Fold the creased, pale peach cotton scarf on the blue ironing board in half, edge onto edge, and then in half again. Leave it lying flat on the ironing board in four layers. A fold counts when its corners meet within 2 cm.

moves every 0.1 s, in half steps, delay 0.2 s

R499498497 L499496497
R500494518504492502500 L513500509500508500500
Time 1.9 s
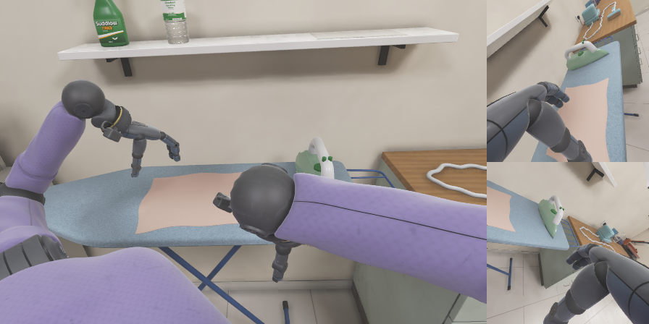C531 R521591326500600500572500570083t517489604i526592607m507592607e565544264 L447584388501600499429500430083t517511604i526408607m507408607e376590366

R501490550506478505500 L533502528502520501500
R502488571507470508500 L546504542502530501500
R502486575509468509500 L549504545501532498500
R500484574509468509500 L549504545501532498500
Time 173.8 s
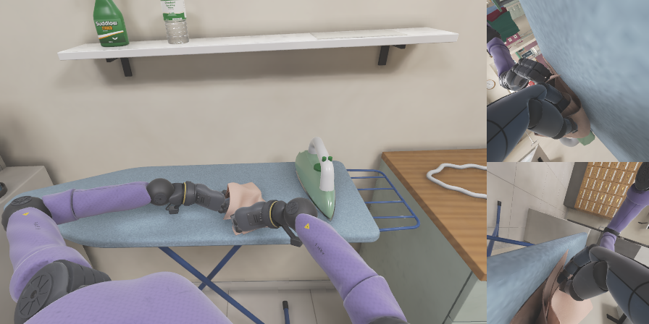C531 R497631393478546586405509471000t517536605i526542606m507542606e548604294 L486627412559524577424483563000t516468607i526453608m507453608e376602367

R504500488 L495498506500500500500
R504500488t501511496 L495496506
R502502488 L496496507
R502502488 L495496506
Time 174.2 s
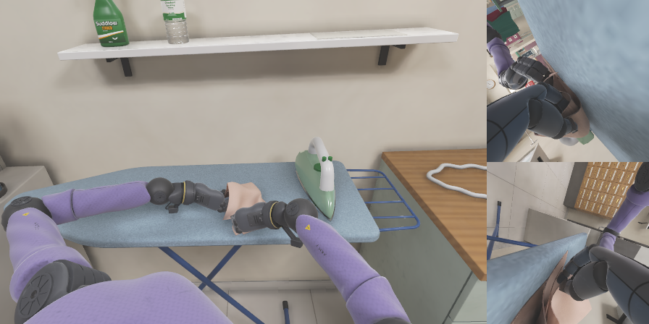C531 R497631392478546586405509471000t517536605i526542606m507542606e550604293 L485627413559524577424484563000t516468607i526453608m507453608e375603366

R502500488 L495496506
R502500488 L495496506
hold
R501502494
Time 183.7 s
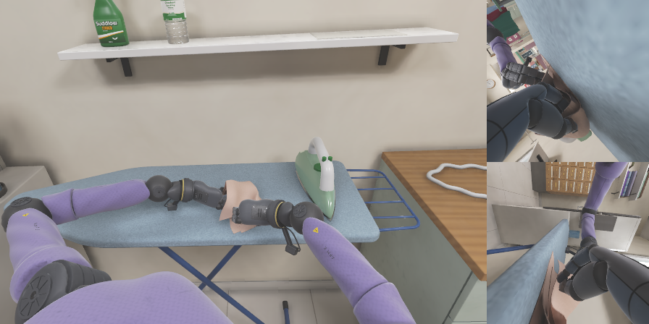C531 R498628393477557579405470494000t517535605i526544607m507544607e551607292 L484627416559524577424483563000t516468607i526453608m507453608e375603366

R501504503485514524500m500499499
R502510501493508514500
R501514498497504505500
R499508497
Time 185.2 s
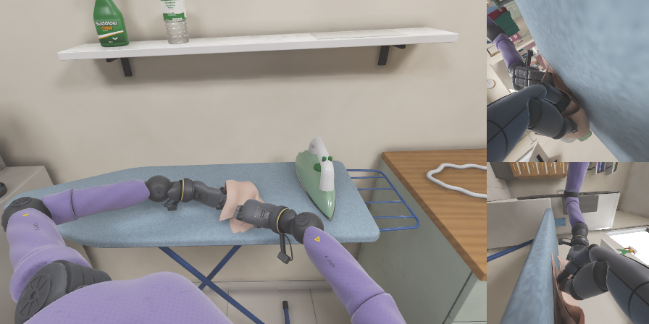C531 R499632393475561575411455507000t517536605i526542606m507542606e551611291 L484627416559524577424483563000t516468607i526453608m507453608e375603366

R505500482
R503500481
R506500480
R506500480
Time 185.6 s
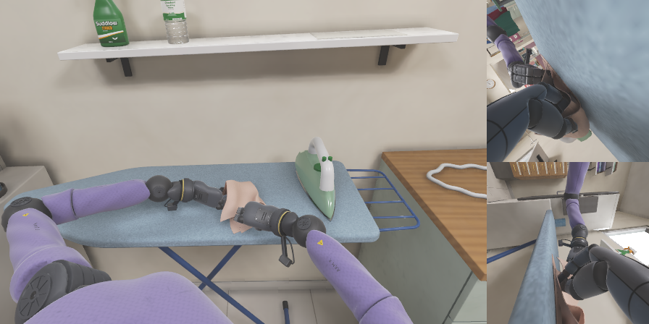C531 R499632391475561575411454507000t517537605i526542607m507542607e555611289 L484627416559524577424483563000t516468607i526453608m507453608e375603366

R505500482
R502500488
hold
hold
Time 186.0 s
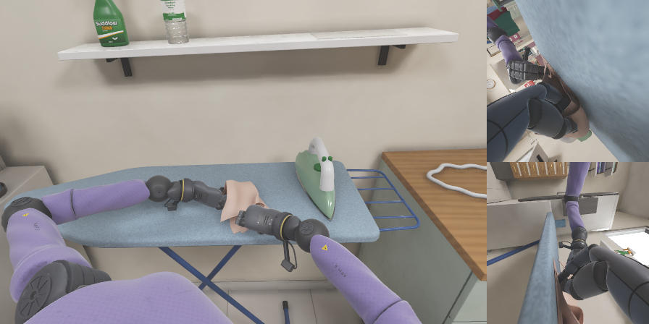C531 R500632388475561575411454507000t517537605i526542606m507542606e559611288 L484627416559524577424483563000t516468607i526453608m507453608e375603366

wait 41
R500502496
R498502495
R495502493
R493502492
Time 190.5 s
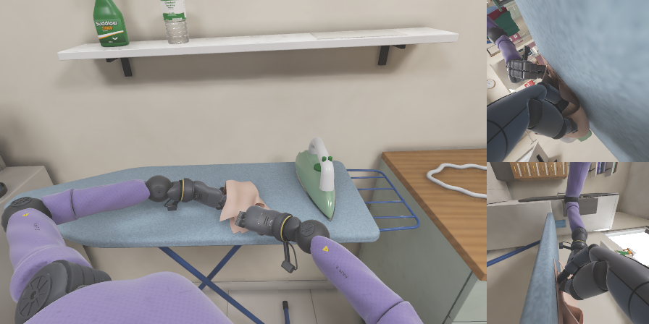C531 R500632388475561575411454507000t517537605i526542606m507542606e559611287 L484627416559524577424483563000t516468607i526453608m507453608e375603366

R490502493
R488502492
R488502492
R493502492
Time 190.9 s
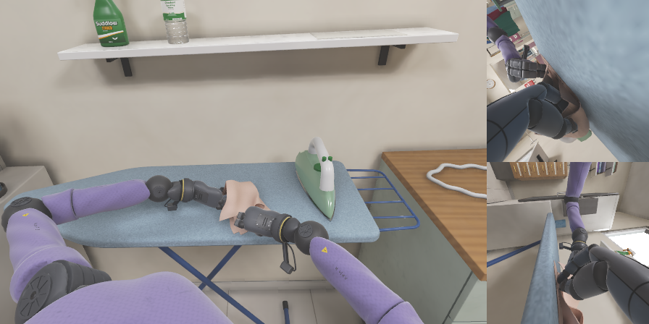C531 R499632387475561575411455507000t517536605i526542606m507542606e559611287 L484627416559524577424483563000t516468607i526453608m507453608e375603366

hold
hold
hold
hold
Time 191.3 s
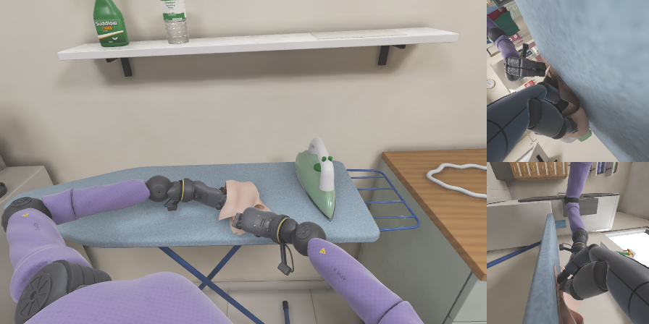C531 R498632387475561575411454507000t517536605i526542606m507542606e559610287 L484627416559524577424483563000t516468607i526453608m507453608e375603366

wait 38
Lt506461478i500527482m500517491
Lt504472486i500518488m500510494
Lt502494496i500501496m500497497
Lt501509499i500489498m500489498
Lt501512499i500488499m500488499
Lt500513500i500489500m500489500
Lt500506500i500496500m500496500
hold
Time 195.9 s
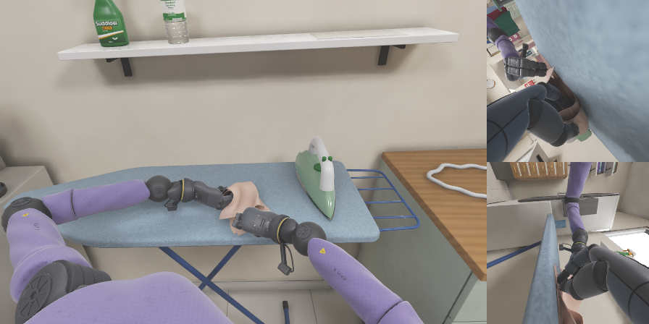C531 R498632387475561575411454507000t517536605i526542606m507542606e559610287 L484627416559524577424483563023t517479605i526440606m507440606e375603366

L499496497i500501500m500501500
L496496498
L496496500
L495496502
L492496503
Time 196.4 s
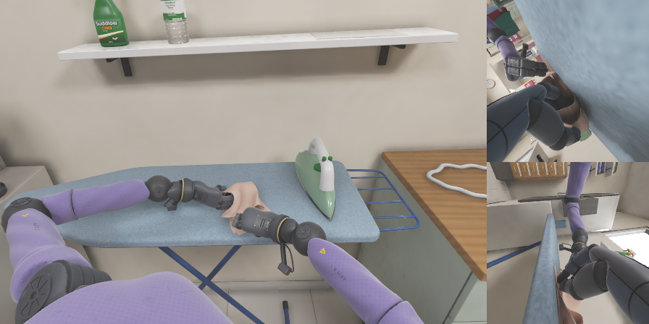C531 R498632387475561575411454507000t517536605i526542606m507542606e559610287 L483627416559524577424484563023t517479605i526440606m507440606e375603366

L492496503
L490496497
L478494482
L465494468
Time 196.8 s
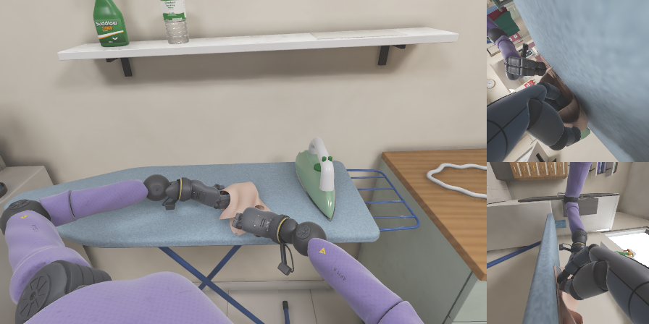C531 R498632387475561575411454507000t517536605i526542606m507542606e559610287 L482627417559524577424483563023t517479605i526441606m507441606e374604365

L457494462
L459494461e471522456
L464492466498502504500
L470486471497504510500
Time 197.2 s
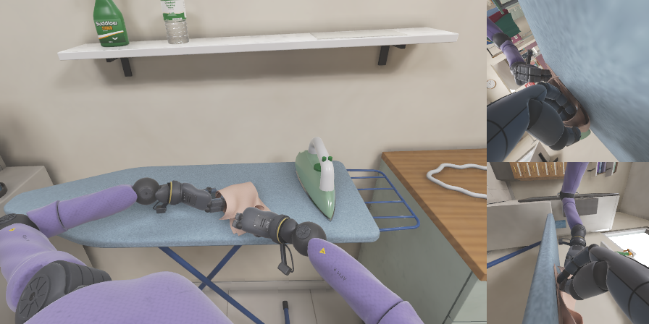C531 R498632387475561575411455507000t517536605i526542606m507542606e559610287 L473627410559524578424483563023t517479605i526441606m507441606e367611355

R497502496 L481476481499506520500
L491468491497508528500
L497464494495510531500
L496464495495510531500
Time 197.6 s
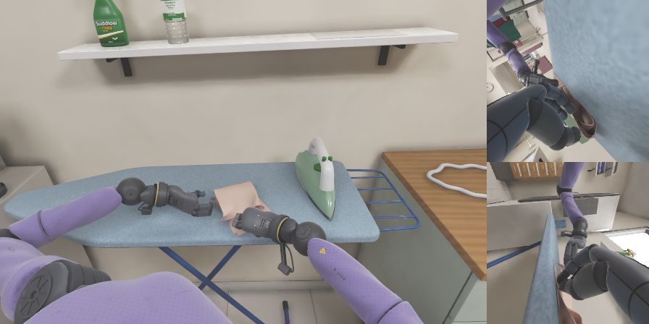C531 R498632387475561575411455507000t517536605i526542606m507542606e559610287 L469623406558533574430475566023t517479605i526441606m507441606e366610354

L496464495497508532500
L497466494498508530500
L498472495497508523500
L498480495498506517500
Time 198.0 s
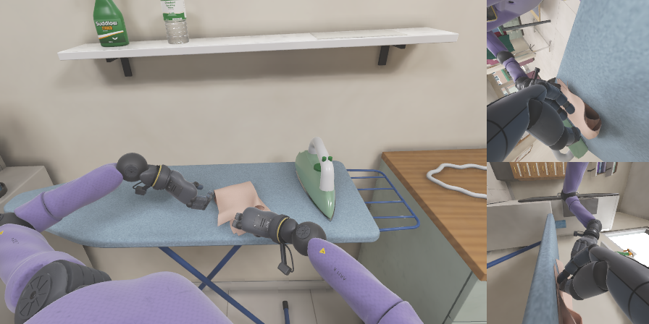C531 R498632387475561575411454507000t517536605i526542606m507542606e559610287 L468617406554546570440463571023t517479605i526441606m507441606e371604361

L499488497
hold
hold
hold
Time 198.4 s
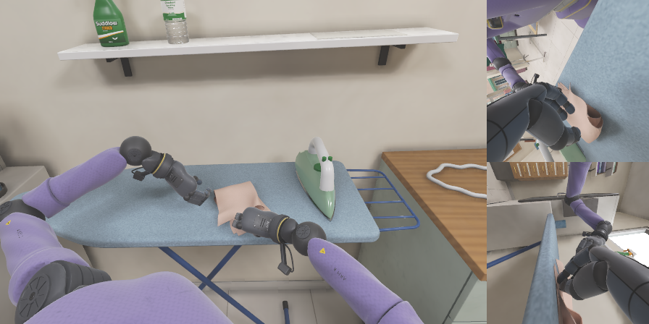C531 R498632387475561575411455507000t517536605i526542606m507542606e559610287 L467615405552553568447458573023t517479605i526441606m507441606e373602364

hold
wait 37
R497482496
R496466498
R498468517
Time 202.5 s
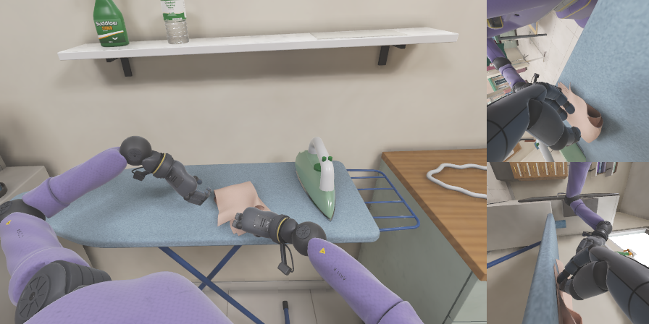C531 R498631387475561575411455507000t517536605i526542606m507542606e559610287 L467615406552553568447458573023t517479605i526441606m507441606e373602364

R500486534
R501504537
R502514526t500503499i500499499m500500499
R503518513t500501500i500501500m500501500
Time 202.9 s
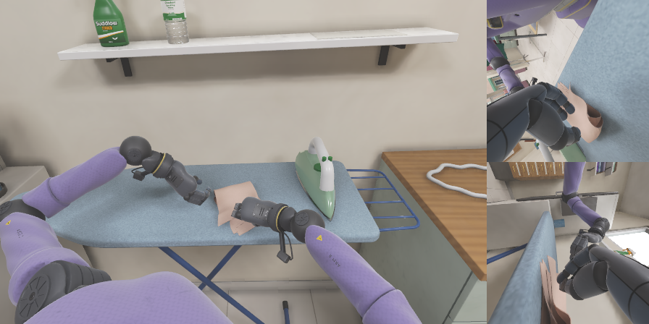C531 R498628393475561575411455507000t517536605i526542606m507542606e553608291 L467615406552553568447458573023t517479605i526441606m507441606e373602364

R501520503t501500500m500502500 L500496496
Rt501501499
R498502495t501504498i500495498m500497499
R500500491t501510496i500492496m500495498
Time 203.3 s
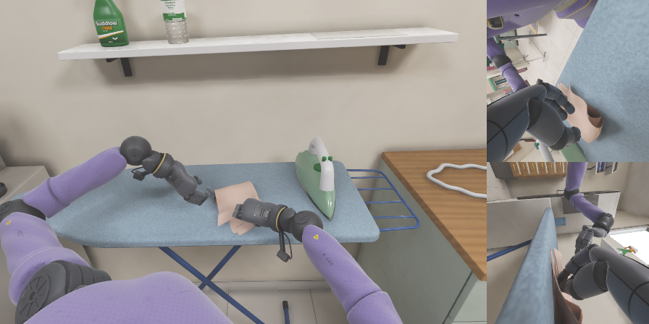C531 R498632395475561575411455507000t517535605i526544607m507544607e549611292 L467615405552553568447458573023t517479605i526441606m507441606e373602364

R503500486t501512496i500490496m500494498
R504500484
R506500485
R506500483i500491495
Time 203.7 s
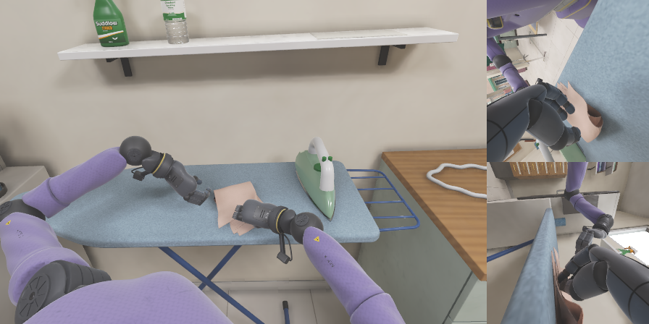C531 R498632393475561575411454507000t517537605i526543607m507543607e551611291 L467615405552553568447458573023t517479605i526441606m507441606e373602364

R505500482
hold
hold
hold
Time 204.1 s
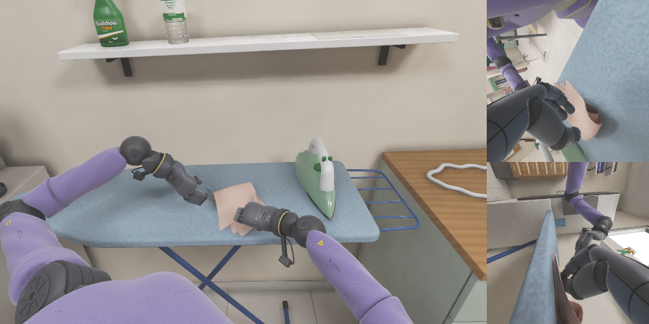C531 R499632391475561575411454507000t517537605i526543607m507543607e554611290 L467615405552553568447458573023t517479605i526441606m507441606e373602364

hold
Ri500491495
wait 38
R498500499
R494500503
R491500504
R487500507
R487500507
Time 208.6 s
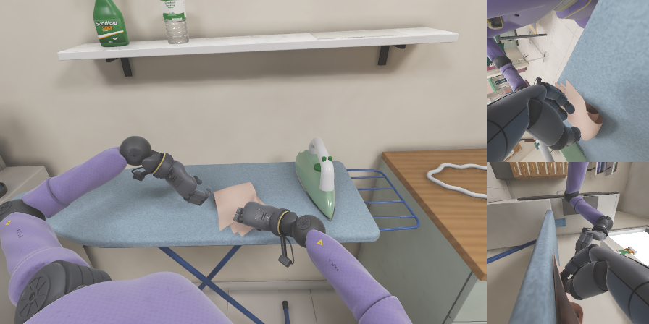C531 R498632392475561575411455507000t517537605i526542606m507542606e553611291 L467615405552552568447458573023t517479605i526441606m507441606e373602364

R487500507
R488500505
R490500506
R492500503
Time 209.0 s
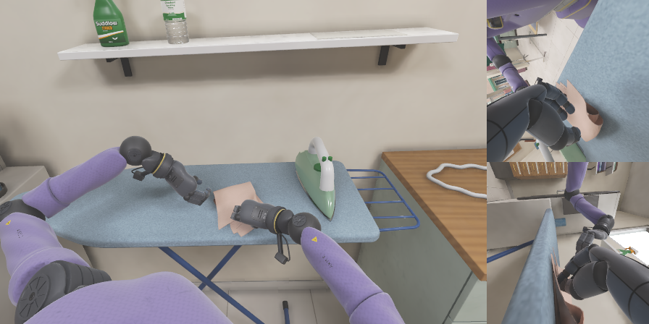C531 R496632394475561575411455507000t517537605i526542606m507542606e549611292 L467615405552553568447458573023t517479605i526441606m507441606e373602364

hold
hold
hold
hold
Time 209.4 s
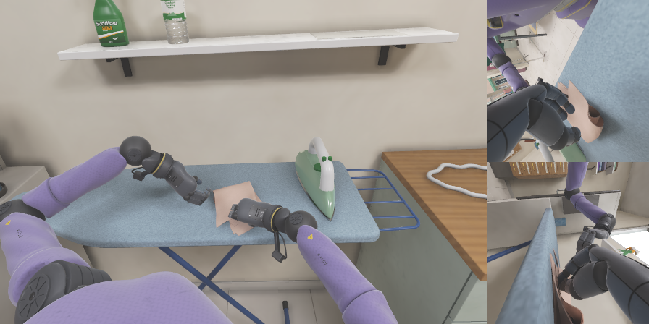C531 R495632395475561575411455507000t517537605i526542606m507542606e548611293 L467615405552553568447458573023t517479605i526441606m507441606e373602364

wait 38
R504476488 L511504488498500504500t500499500i500502500m500502500
R510456480 L520510479496502507500t500496500i500504500m500504500
R530454477 L524512474495504509500i500504500m500504500
R548468477 L524514476495502509500t500496500i500504500m500504500
R557476477 L524516476495502509500t500497500i500504500m500504500
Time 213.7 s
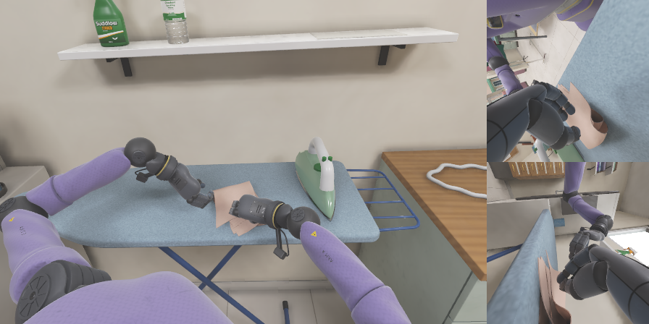C531 R498626393475561575411455507000t517537605i526542606m507542606e553607291 L471617402550556566449458575017t517476605i526444606m507444606e375600366

R556478479t500503499i500499499m500500499 L524514474495502509500t500497500i500504500m500504500
R545482483t500499500i500501500m500502500 L524514476495502509500t500497500i500504500m500504500
R531486487 L524514476495504509500t500497500i500504500m500504500
R515490492t500501499i500499499 L524514476494504508500t500497500i500504500m500504500
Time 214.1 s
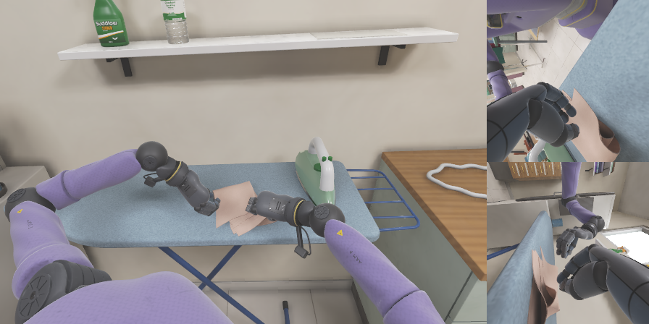C531 R510622389475561575411455507000t517536605i526544607m507544607e562605287 L476621398547562563453457577009t517473605i526448606m507448606e379597370

Rt500502499 L524514476495502506500t500497500i500504500m500504500
Ri500498499m500499500 L516520481497502505500t499497500i500504500m500504500
L508524488t500501500i500501500m500501500
Rm500499500 L503522495t500492498i500505498m500503499
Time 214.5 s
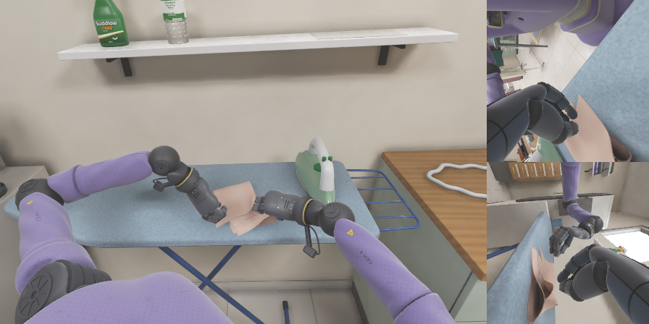C531 R512621388475561575411455507000t517536605i526544606m507544606e563604286 L480625393545566559457458580001t517470605i526453606m507453606e383594373

L500518496t502479492i500513493m500507497
L499508497t504469483i500520487m500511494
Li500519488m500510495
Lt503481490i500514492m500506497
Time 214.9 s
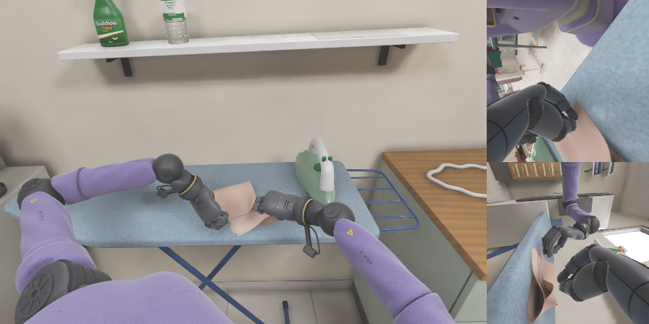C531 R512621388475561575411455507000t517536605i526544607m507544607e563604286 L481629393545567559458458580000t517462603i526457605m507457605e383595373

Lt501490495i500508495m500503499
L501496498498498499500t500497498i500504498m500501500
L501496498491488495500t499504501i500499501m500498502
L501496498482478491500t499504501i500498501m500497502
L501496498480474487500t500503501
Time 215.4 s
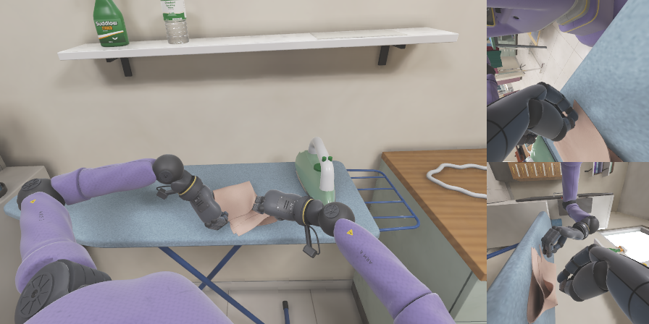C531 R512621388475561575411455507000t517536605i526544607m507544607e563604286 L481629393545567559456459580000t517463603i526457605m507457605e383595373

L499496497478474486500
L499494497478474486500t500501500
L500494500478474486500t500495498i500505498m500502499
L501496498478474486500t502481491i500514492m500507496
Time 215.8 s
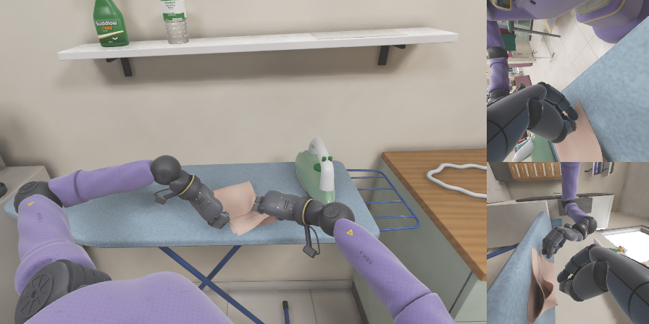C531 R511621388475561575411455507000t517536605i526544607m507544607e563604286 L481629393540573556436478574000t517466604i526455606m507455606e380597371

L501496498478472486500t504471483i500521486m500511494
L498494499480474487500t503477488i500516490m500508496
L498496499480474487500t502486493i500511493m500504498
L501498498480474487500t501494497i500506497m500501500
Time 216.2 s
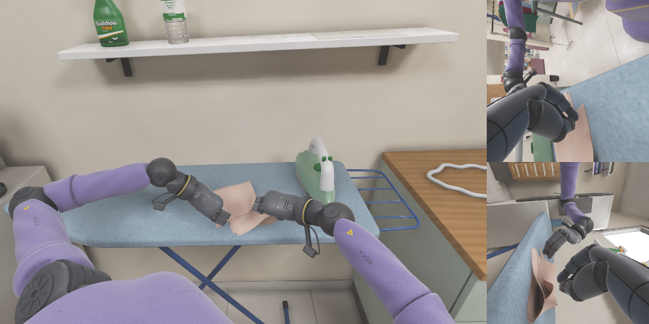C531 R512621388475561575411455507000t517536605i526544607m507544607e563604286 L481629393537578551423495563000t517460602i526458605m507458605e378599369

L501502498481478488500t500501500i500501500m500498501
L499508497489488494500t500506501i500498501m500497502
L499514497496496498500m500497501
L499510497
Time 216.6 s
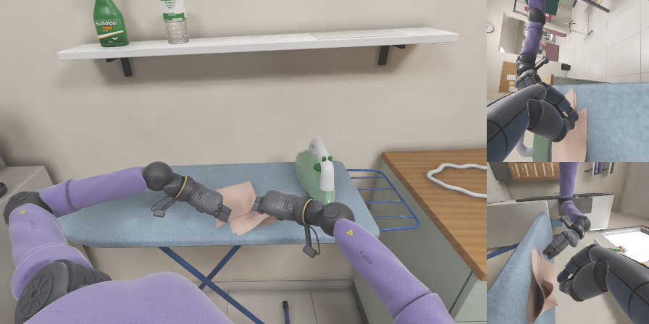C531 R512621388475561575411455507000t517536605i526544607m507544607e563604286 L481630393535582546413510549000t517463603i526456606m507456606e376600367

L499506497t502489496i500507496m500503499
Lt503476489i500516490m500508496
Lt505470483i500520486m500511494
Lt500505503i500497502m500502502
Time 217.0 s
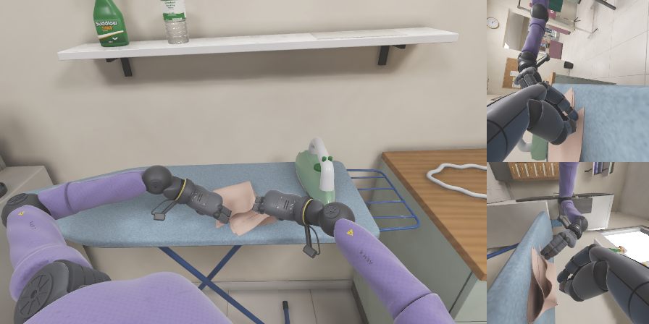C531 R512621388475561575411455507000t517536605i526544607m507544607e563605286 L481631393536581546413511548000t517462602i526457605m507457605e376600367

L498508499t500505504i500497502
L498510499t500504503
Lt500499501i500497500m500503500
Lt500497500
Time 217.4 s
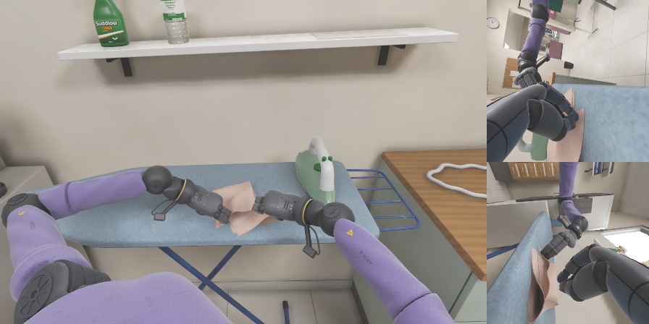C531 R511621388475561575411455507000t517536605i526544607m507544607e563604286 L481631393536581546413511548000t517464605i526457606m507457606e376601367

hold
Lt500497500
Lt500496500
hold
Ri500499499 Lt502487494i500509495m500505498
Lt504474485i500518489m500510495
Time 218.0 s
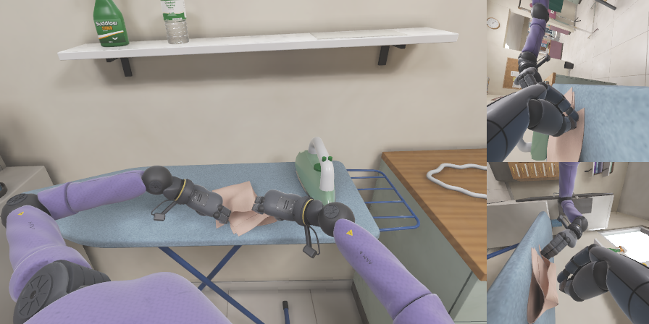C531 R511621388475561575411455507000t517536605i526544607m507544607e563605286 L481631393536581546413511548000t517463606i526457606m507457606e376601367

Lt505466477i500523483m500514492
Lt505468479i500523484
hold
Lt505471481
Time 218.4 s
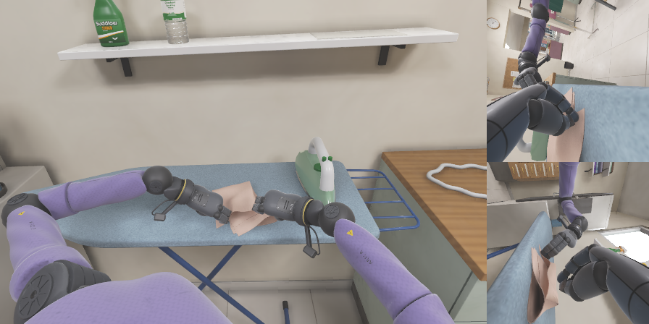C531 R512621388475561575411455507000t517536605i526544607m507544607e563605286 L481631393536581546413511548000t517458604i526459605m507459605e376601367

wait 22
Rm500500499
hold
hold
hold
hold
hold
hold
hold
hold
L496506500
L498502499
L501500494
L506500488
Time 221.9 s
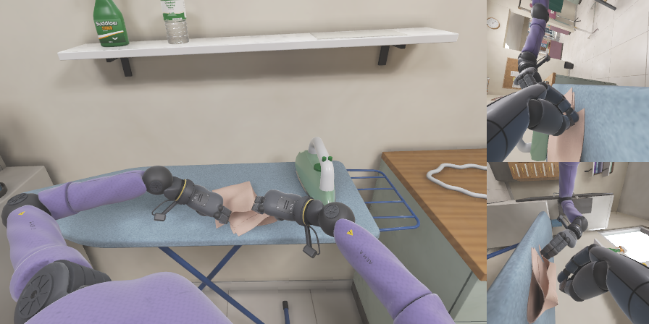C531 R511621388475561575411455507000t517536605i526544606m507544606e563605286 L481631393535582546413511548000t517459604i526459605m507459605e376601367

L510500480i500521485
L511500479m500511494
L511500479
Rm500499500 L512500481500500500500
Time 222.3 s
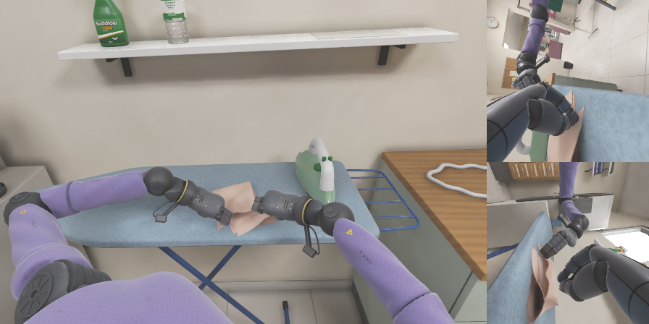C531 R511621388475561575411455507000t517536605i526544606m507544606e563604286 L483631390535582546413511548000t517459604i526460605m507460605e377600368

L513500480
L513500480
L510500480
L509500482
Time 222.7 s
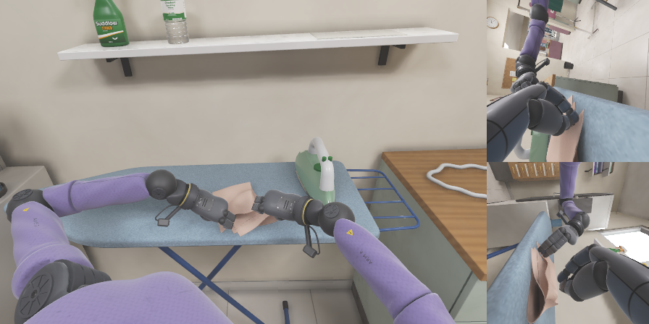C531 R512621388475561575411455507000t517536605i526544606m507544606e563604286 L485631387535582546413511548000t517459604i526459605m507459605e378599369

L507500486
hold
hold
hold
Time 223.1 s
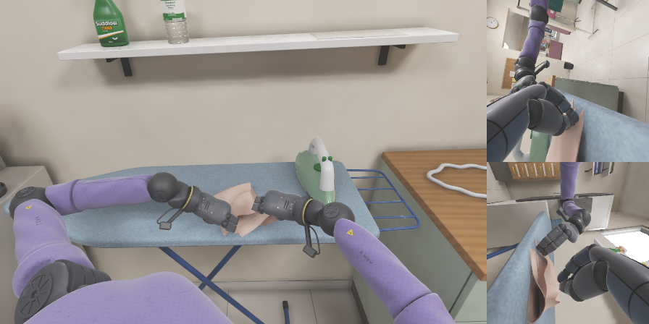C531 R512621388475561575411455507000t517536605i526544606m507544606e563604286 L486631385535582546413511548000t517459604i526460605m507459605e379598370

hold
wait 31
Ri500498499
hold
hold
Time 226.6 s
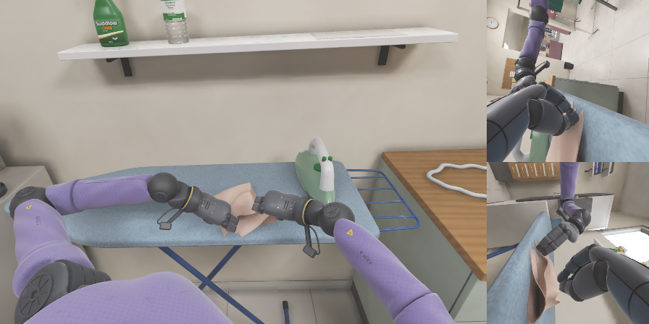C531 R512621388475561575411455507000t517536605i526544606m507544606e563604286 L486631385535582546413511548000t517459604i526460605m507459605e379598370

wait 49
Rm500500501
Rm500500501
Rm500499500
Rm500500499
Rm500500499
Rm500500499
Rm500500501
Rm500500501
hold
hold
hold
hold
hold
hold
hold
hold
hold
hold
hold
hold
hold
hold
hold
hold
hold
hold
hold
Rm500499500
hold
hold
hold
hold
hold
hold
hold
hold
hold
hold
hold
hold
hold
hold
hold
hold
hold
R493498514498506499500 L499488497
R487498534496512498500 L499476497
R481498542496514498500 L499468497
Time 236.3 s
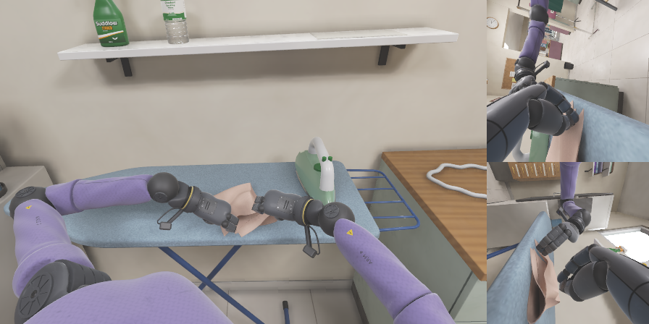C531 R512621389475561575411455508000t517536605i526544606m507544606e562604287 L486631385535582545413511548000t517459604i526459605m507459605e379598370

R482500543498514499500m500500499 L499468497t505470480
R487506534498512499500m500500499 L500478496
R490516524498510499500m500500499 Lt501496498i500503498m500500499
R494528512m500500501 Lt500498498i500501499m500499500
